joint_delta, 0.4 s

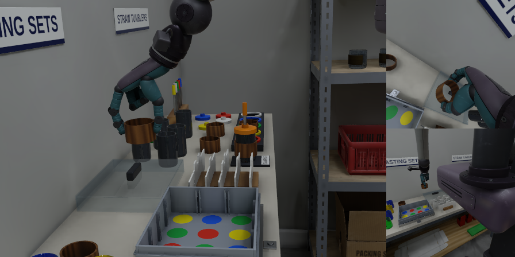R joints -29 60 -17 94 32 -6 -5, 616 138 178, -1 -3 -100, 100 -6 -1, 52, tips 15 11 124, 23 79 125, 6 78 125, -10 43 56, -22 41 51. Torso joints 898. Base. Camera 365 945 385, 17 -95 -25, -99 -16 -5

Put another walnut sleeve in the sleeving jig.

R644407555640415434485485t500516498i499493499m500492498r500500500l500500500 B500500500
